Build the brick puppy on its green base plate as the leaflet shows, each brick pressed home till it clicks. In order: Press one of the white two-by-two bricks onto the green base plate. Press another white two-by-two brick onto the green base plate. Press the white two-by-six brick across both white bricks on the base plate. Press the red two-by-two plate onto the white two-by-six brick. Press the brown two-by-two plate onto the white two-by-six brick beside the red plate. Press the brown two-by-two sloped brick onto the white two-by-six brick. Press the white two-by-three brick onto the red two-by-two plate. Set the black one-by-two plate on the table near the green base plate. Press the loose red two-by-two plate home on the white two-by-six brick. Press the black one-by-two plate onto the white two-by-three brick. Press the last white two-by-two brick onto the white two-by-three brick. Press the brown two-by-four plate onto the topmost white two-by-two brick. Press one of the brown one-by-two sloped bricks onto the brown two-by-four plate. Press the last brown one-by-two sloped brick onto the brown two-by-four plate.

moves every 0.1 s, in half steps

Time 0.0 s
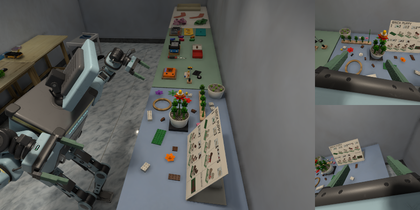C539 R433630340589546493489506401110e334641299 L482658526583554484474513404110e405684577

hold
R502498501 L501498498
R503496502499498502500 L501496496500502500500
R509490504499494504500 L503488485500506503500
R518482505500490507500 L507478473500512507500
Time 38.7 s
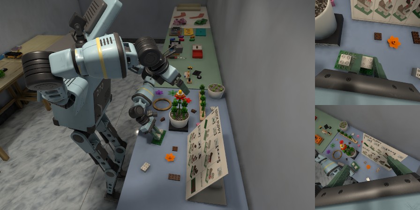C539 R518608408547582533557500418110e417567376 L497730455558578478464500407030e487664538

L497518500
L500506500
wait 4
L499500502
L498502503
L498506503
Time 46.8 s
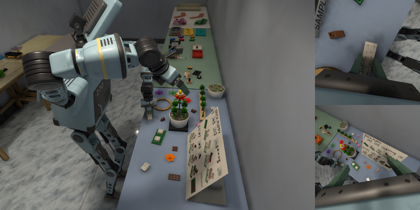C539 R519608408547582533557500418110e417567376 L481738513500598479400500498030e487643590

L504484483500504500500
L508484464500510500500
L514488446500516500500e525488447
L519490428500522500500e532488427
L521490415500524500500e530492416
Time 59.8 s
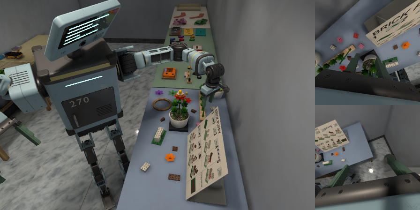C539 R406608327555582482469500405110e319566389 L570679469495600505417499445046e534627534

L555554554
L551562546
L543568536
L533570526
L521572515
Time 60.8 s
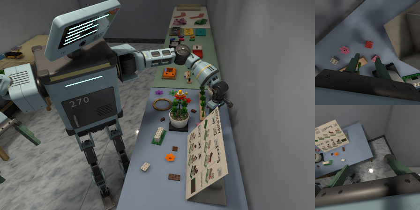C539 R406608327555582482469500405110e319566389 L585715480496600506416499445046e537629526

L505560496
L503556495
L503550495
L503544495
L502534497
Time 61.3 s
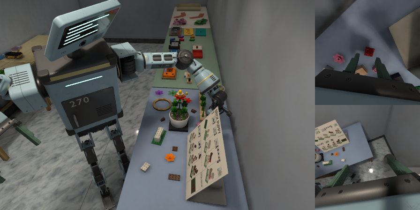C539 R406608327555582482469500405110e319566389 L586732479496600506416500446046e539632516

L501526498
L501516498
hold
L501502498
hold
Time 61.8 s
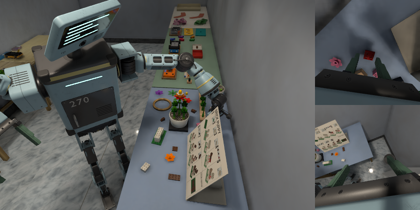C539 R406608327555582482469500405110e319566389 L586736479496600506416500446046e540634513

L500500500
hold
hold
L497504500
L496510499
L494520498
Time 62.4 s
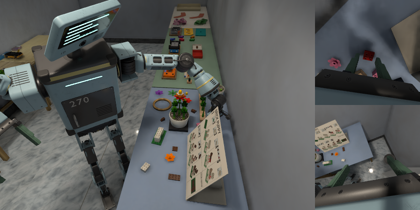C539 R406608327555582483469500405110e319566389 L586738479496600506416500446046e540635513

L495524497498500499500
L500520497
L500510500
hold
hold
L500502500501500498460
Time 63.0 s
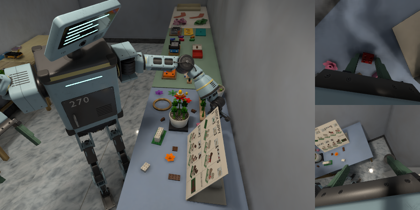C539 R406608327555582482469500405110e319566389 L585741478496600505416500446046e540636511

L500502500500500500460
L500500500500500500460
hold
hold
L500496500
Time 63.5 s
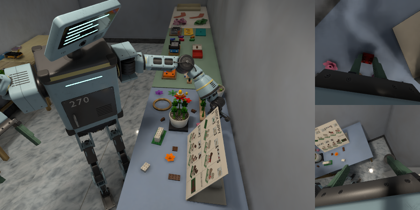C539 R406608327555582483469500405110e319566389 L585742478497600506416500446031e540636511

L500490500
L498472499
L498452499
L499432502
L499414502500500503500
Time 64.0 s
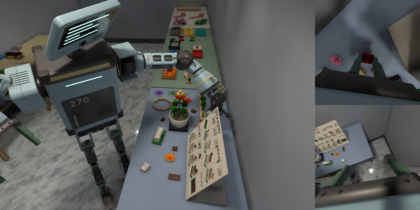C539 R406608327555582483469500405110e319566389 L585731478497600506416501446031e539632518

L497404500
L498400499
L498400499
L496404499
L486416495499504502500
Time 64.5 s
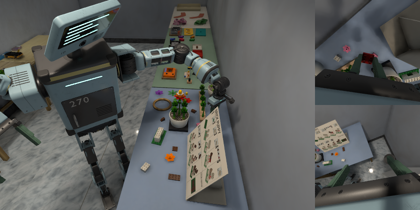C539 R406608327555582483469500405110e319566389 L585704478497600506416501446031e535627530

L475432490499510502500
L458460483502518501500
L443486477502524501500
L429506472500530500500
L420518471500534500500
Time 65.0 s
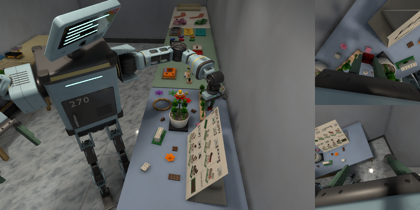C539 R406608327555582483469500405110e319567389 L572694474498600506407501463031e533627536

L415524467500536503500
L418522464499534502500
L420518458499534502500
L423512453500536500500
L425506443500536500500
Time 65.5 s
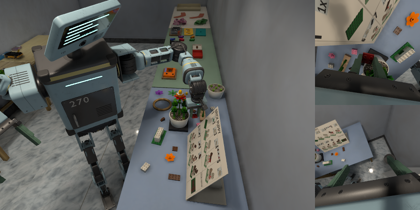C539 R406608327555582482469500405110e319566389 L549699464500600507400501496031e534627534

L428500435499536502500
L429496430500536503500
L430494429500534500500e523492428
L430496429500534500500e522488420
L431494427500536500500
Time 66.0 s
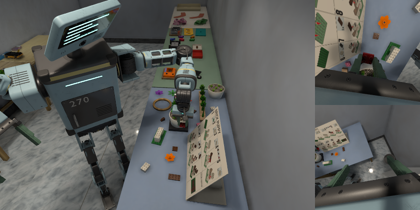C539 R406608327555582482469500405110e319566389 L529699445503600506405501530031e539626517

L433496428500536500500
L435496425499534502500
L436502423499532502500
L442508420500530500500
L451512414500528500500
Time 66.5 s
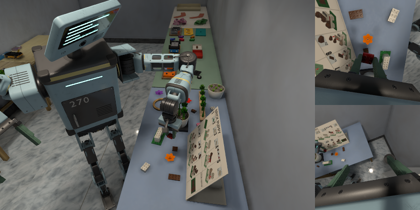C539 R406608327554582482469500405110e319567389 L512699427504600506417500556031e541625490

L455518412500524500500e480500396
L457522408497524500500e474502398
L460522408497524500500
L462526412500522500500
L464522416500520500500
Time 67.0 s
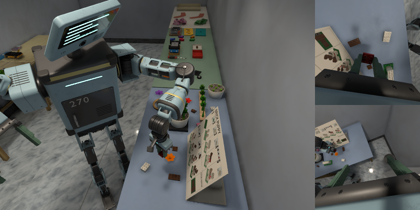C539 R406608327554582483469500405110e319566389 L499705400505600505434500575031e533627463

L470518432498516499500
L479512451498512499500
L489506470
L495504487499504502500
hold
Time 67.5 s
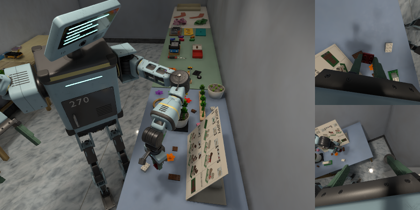C539 R406608327555582482469500405110e319566389 L493708389505600504442500582031e526630451

hold
L500500500
hold
B500500501
B499498507
B498494519
B496490533
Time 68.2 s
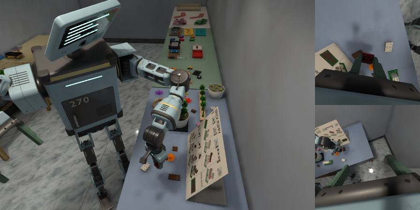C539 R409608327555582484472500404110e320566386 L494708391505600504440500580031e526630455

B495486545
B494483556
B494481564
B493480570
B493478572
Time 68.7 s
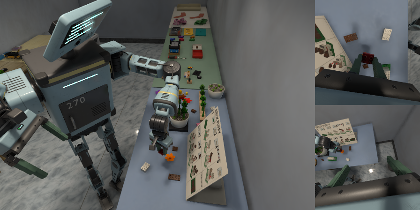C539 R431608331557582496494500400110e331566369 L500708411504600505424500565031e517630481

B493478573
L498500499501500498500 B493479570
L501500498 B494481565
B495483558
B495486548
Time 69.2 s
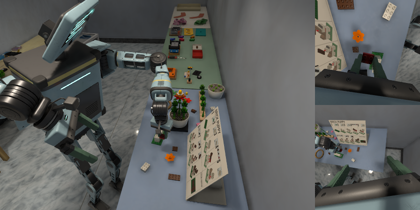C539 R455608341556582511519500402110e349566353 L502708436503600506410500544031e500630508

B496489536
B497493524
hold
hold
hold
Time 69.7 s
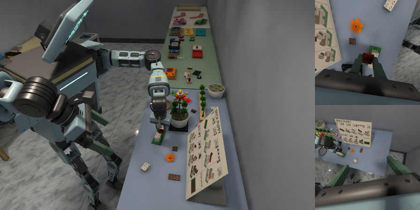C539 R461608345555582515527500404110e355566349 L501708444503600506407500537031e494630515

hold
hold
L499502502
L495506507
L490514518
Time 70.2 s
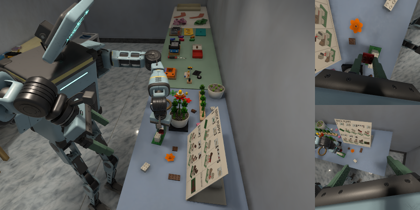C539 R461608345555582515527500404110e355566349 L500709445503600506407500537031e494630515

L485522528
L478536538
L476548542
L478554538
L485554528
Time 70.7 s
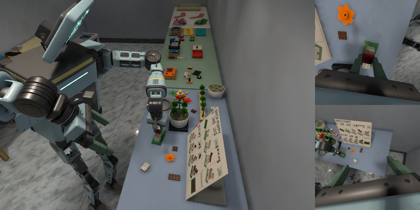C539 R462608345555582515527500404110e355567349 L495719454503600506407500537031e493635523

L490544518
L496532509
L500518503
L500508500
hold
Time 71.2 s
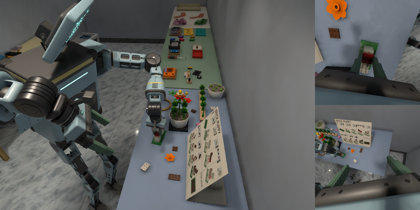C539 R462608345555582515527500404110e355566349 L494727457503600506407500536031e493639524

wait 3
L500500500
hold
hold
L500502500500498500500
L500504497
L499506494
L500508497
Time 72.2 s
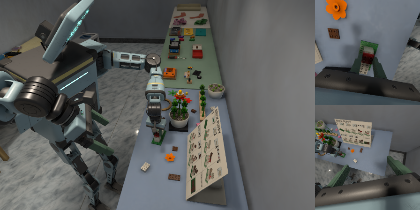C539 R462608345555582515527500404110e355566349 L494728456503600506407500536031e493639523

L500510500
L500510500
L500510500
L500514500
L499518502
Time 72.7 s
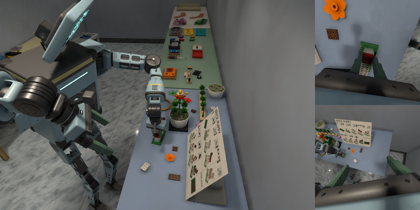C539 R461608345555582515527500404110e355566349 L494730456503600506407500536031e492641523

L499518502
L500522503
L500526503
L499532504503498500500
L499536504
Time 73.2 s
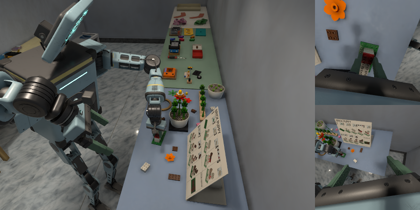C539 R461608345555582515527500404110e355566349 L494730455503600506406501535031e492641522

L498542506
R506502499 L503502500500500500500
hold
hold
hold
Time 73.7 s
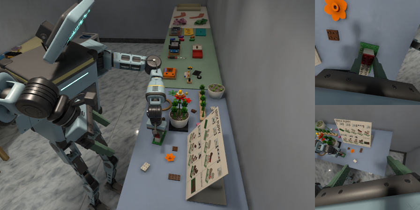C539 R462609345555582515527500404110e355567349 L494730455503600506406501535031e493641522

hold
hold
hold
L500500500500500500521
L500500500
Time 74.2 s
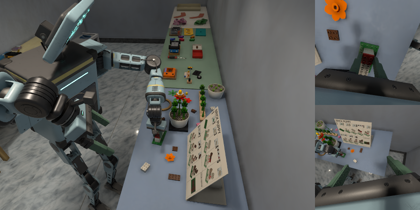C539 R462609345555582515527500404110e355567349 L494730455503600506406501535040e492641522

hold
hold
L500500500
L500498500
L500492500
L501480498
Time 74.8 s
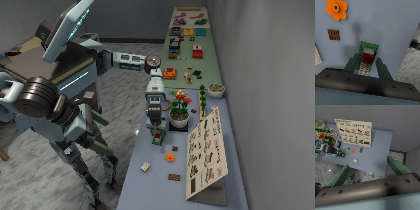C539 R462609345555582515527500404110e355567349 L494730455503600506406501535052e492641522

L503470495499498502500
L510468485498494503500
L523476475496490502495
L539496462494486501500
L554514455494484501500
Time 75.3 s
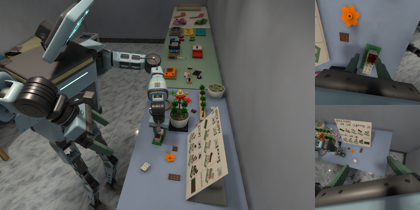C539 R461609345555582515527500404110e355567349 L500723450502600503404501528047e493639520

L568528452494488501500
L577536454494490501500
L571540462
L560538471498498499500
L543532481
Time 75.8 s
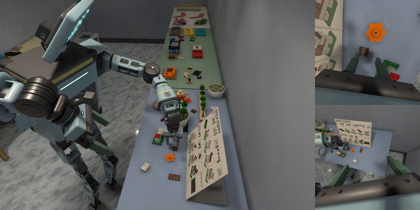C539 R462609345555582515527500404110e355567349 L518732438500600500402500520047e490647504

L525524488
R500500500 L511514495
L503508500
L502504501500498500500
hold
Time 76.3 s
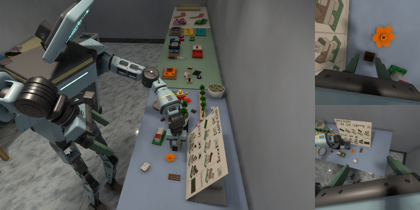C539 R462609345555582515527500404110e355567349 L521736436500600500402500520047e488650500

hold
L496504502
L495510504501502498500
L494520505
L495526504
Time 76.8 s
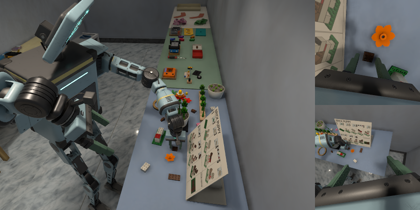C539 R462609345555582515527500404110e355567349 L520738437501600500402500520047e488651500

L498522503
L499512502
L500506500
hold
hold
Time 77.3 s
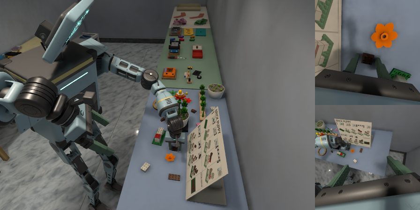C539 R462609345555582515527500404110e355567349 L520742437501600500402500520047e487653499

L500500500500500500460
L500500500500500500460
L500500500500500500460
L500500500500500500469
hold
L500496500
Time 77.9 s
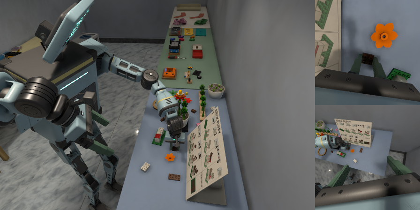C539 R462609345555582515527500404110e355567349 L520742437500600500402500521031e487653499

L500492500
L498484503
L491474509500502500500
L482460519500504500500
L472448529499506502500e518458554
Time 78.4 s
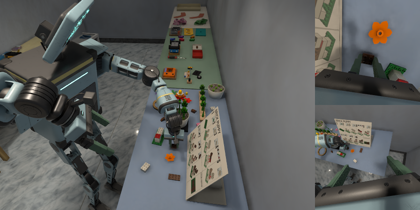C539 R462609345555582515527500404110e355567349 L518735439501600500402501522031e490648505

L460448543499510502500
L449454555500512503500
L441468563502512501500
L440478565502510501500
L443492560500508503500
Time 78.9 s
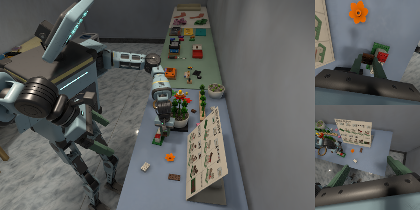C539 R462609345555582515527500404110e355566349 L504724455501600500405501532031e492639526

L453500550499508502500
L467508533500506500500
L482512519502504501500
L493510507
L499506502
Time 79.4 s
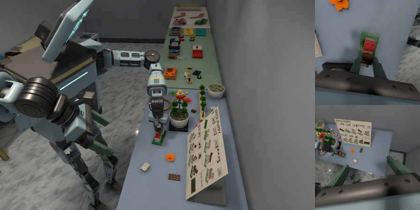C539 R462609345555582515527500404110e355566349 L497726463500600500407500536031e491639534

L500504500
hold
hold
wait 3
L502502497500498500500
L502506497
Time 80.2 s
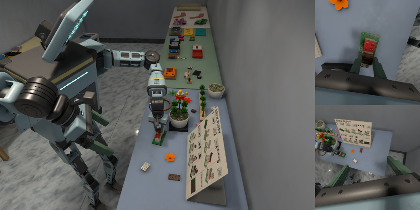C539 R462609345555582515527500404110e355566349 L497727463500600500407500536031e491639534

L501510498500498500500
L500510500
L500510500
L500512500
L500512500
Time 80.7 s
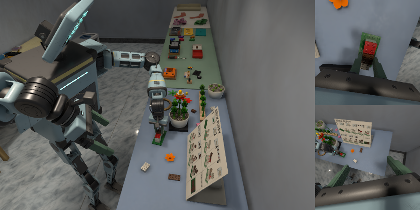C539 R462609345555582515527500404110e355566349 L497729463500600500406500535031e491641533

L502512501
L502518501500500500500e502502494
L500522503
L498526503
L499532504
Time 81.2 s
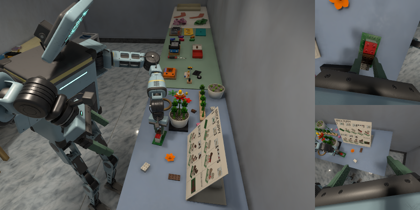C539 R461609345555582515527500404110e355566349 L497729462501600500406501535031e491640532

L499536504
L499542504
R506502499 L503502500500500500500
R506500499
hold
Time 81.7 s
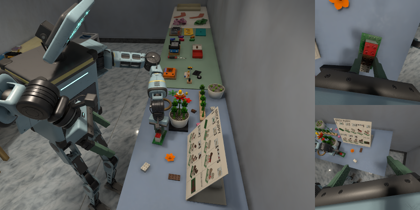C539 R462610345555582515527500404110e355567348 L498730462501600500406501535031e491641532

hold
hold
hold
hold
hold
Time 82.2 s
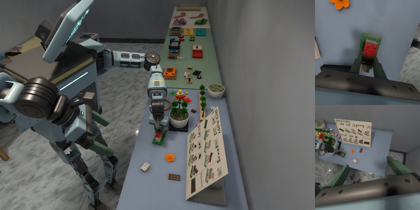C539 R462609345555582515527500404110e355567348 L498730462501600500406501535031e491640532

hold
L500500500500500500521
hold
hold
hold
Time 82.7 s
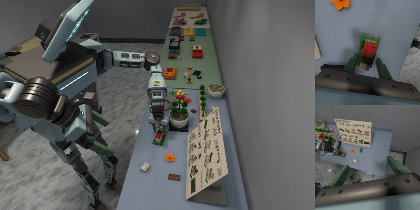C539 R462609345555582515527500404110e355567349 L498729462501600500406501535052e491640532

hold
L500498500
L499490502
L497480508499498502500
L496474519496494502500
L492468536492488501500
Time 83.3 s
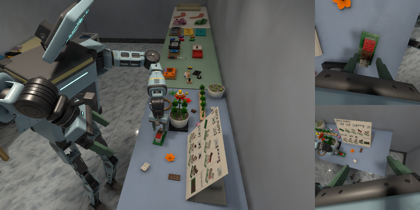C539 R462609345555582515527500404110e355567348 L497726464501600499406501533052e491639536

L487466557489480502495
L485468577486474502500
L484472589483472503500
L484474592483470503500
L493472590483470503500
